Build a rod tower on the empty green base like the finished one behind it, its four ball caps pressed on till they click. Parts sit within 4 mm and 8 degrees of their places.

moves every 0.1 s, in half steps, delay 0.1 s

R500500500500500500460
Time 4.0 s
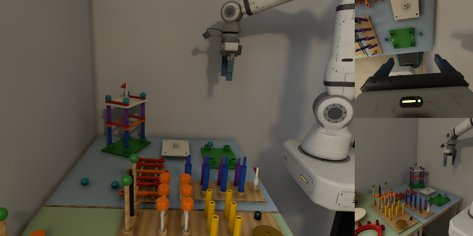C517 R549534499500600499502501600110e631452464

R497508495500500500460
R492520484500500500460
R482534460500500500460
R470544430500500500460
R461548408500500500460
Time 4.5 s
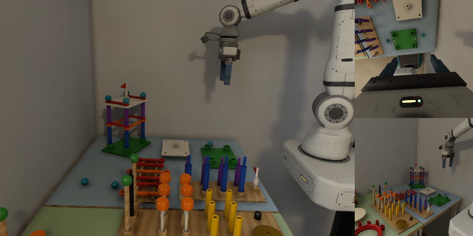C517 R546539494500600500502500600084e630452464

R455546397500498500460
R452542392498498501460
R451540388
R451540388
R451540388
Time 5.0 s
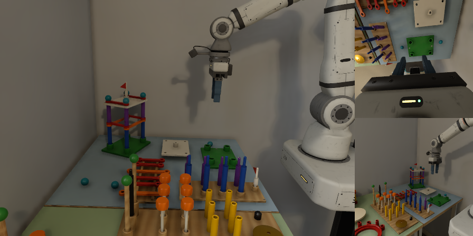C517 R535550467500600500501500600039e620453464

R451538388
R451538388499498503500
R453540389
R452542390
R453544394
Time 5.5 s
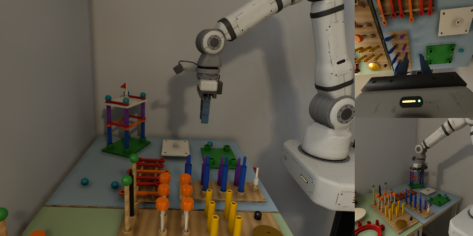C517 R522561439500600500500500600031e603456457

R453544398
R461542414
R470538437
R483530462
R490520480
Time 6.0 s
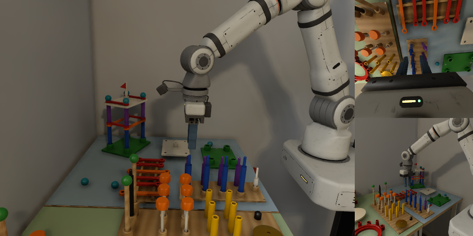C517 R513571417500600500500500600031e588464446

R496512493500498500500
R499504498
hold
hold
hold
R501516502
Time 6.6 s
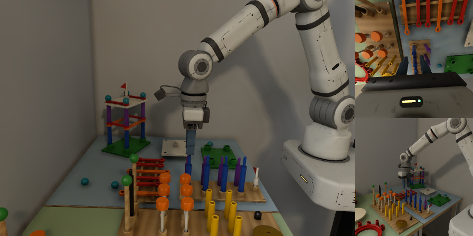C517 R512573416500600500499500600031e586466444

R501532502
R501550502
R501556502
R501558502497500499500
R501550502
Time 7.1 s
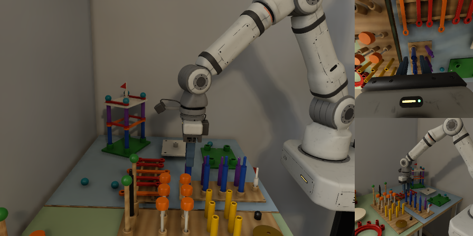C517 R512584416500600500499500600031e582469442

R503536501500500500500
R502520499
R499508498
hold
R500500500
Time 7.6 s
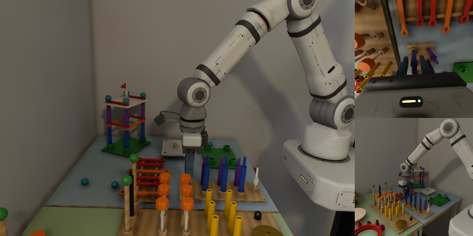C517 R512591416500600500499500600031e578472441

R502500499500500500469
hold
hold
hold
hold
hold
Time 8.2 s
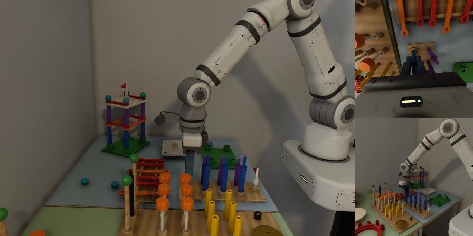C517 R512591416500600500499500600015e578472441

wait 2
R500486500
R500470500
R500446500
R500428504
R504406516
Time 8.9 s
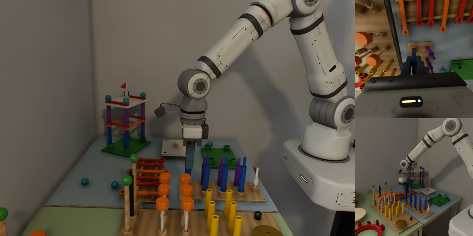C517 R512583416500600499499501600015e580470442

R510396533
R520408566
R527434594
R532464614
R535486619
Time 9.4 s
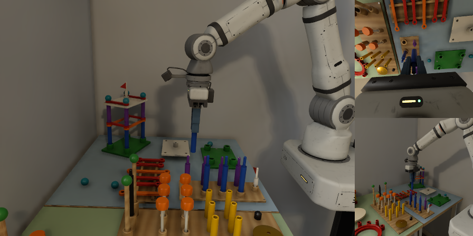C517 R517562431500600499499501600015e594460451

R537506622
R536518621
R536528621
R537534618
R536540616
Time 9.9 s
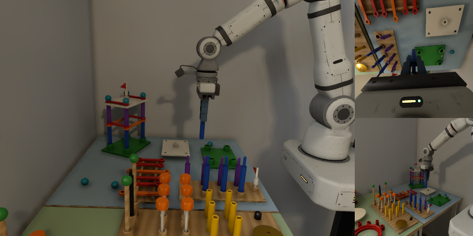C517 R526565462500600499499501600015e603456462

R534546613
R531552607
R528554600
R523552578
R517544556
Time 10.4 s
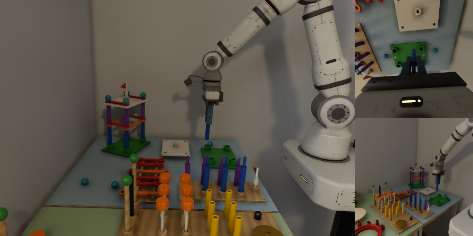C517 R534577489500600499500501600015e602457471

R509532531
R503520514
R500510504
hold
hold
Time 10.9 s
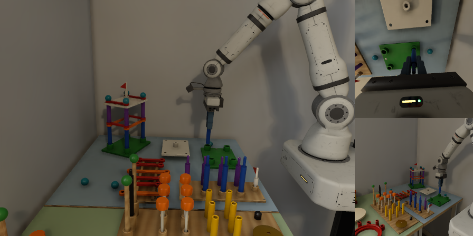C517 R536583495500600500499500600015e598459475

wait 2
R500502500
R500506500
R502510499
R502512499
R500512500
R500510500
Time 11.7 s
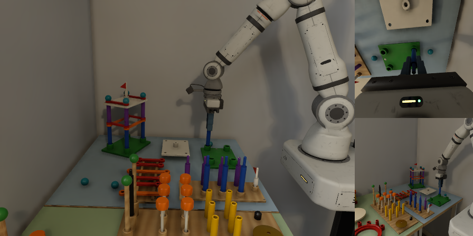C517 R536585495500600500499500600015e597460475

R500510500
R500510500
R500510500
R500510500
R502510499
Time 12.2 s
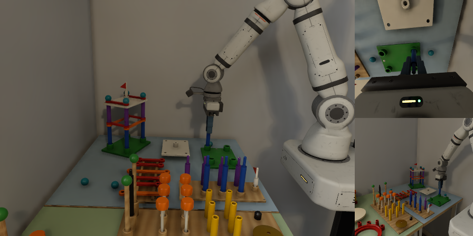C517 R536588495500600500499500600015e595461476

R500510500
R500510500
hold
R500502500
hold
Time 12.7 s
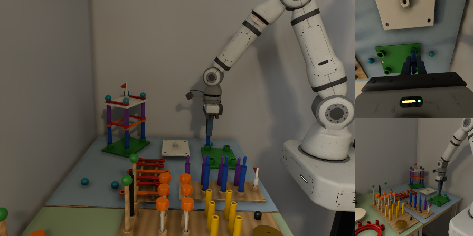C517 R536591495500600500499500600015e593461476

hold
R500502500500500500515
hold
hold
hold
hold
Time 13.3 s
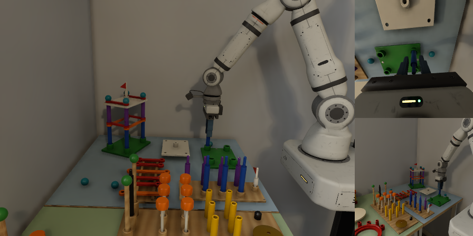C517 R536591495500600500499500600030e593462476

hold
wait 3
R500482500
R500460500
R500430500
R501412493
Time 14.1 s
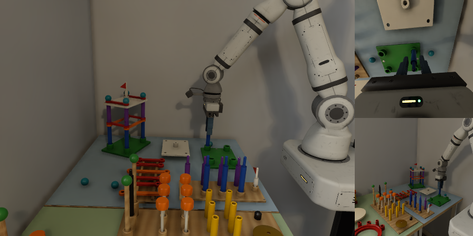C517 R536587495500600500499500600030e595460476

R496420462
R491442424
R485466394
R483476381
R483486377
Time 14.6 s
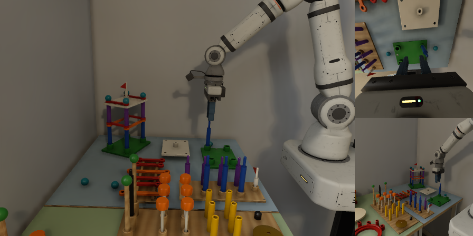C517 R534570482500600500499500600030e606455468

R482490375
R482496375
R484498374
R484502374498502501500
R483504377
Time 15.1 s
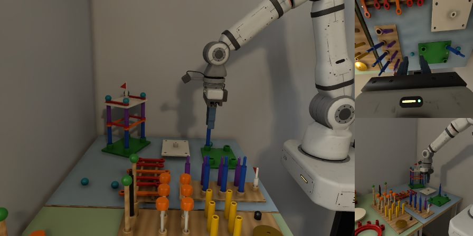C517 R530568450500600500499500600030e605456459

R483510381
R485514389
R487520408
R491522433
R495520462
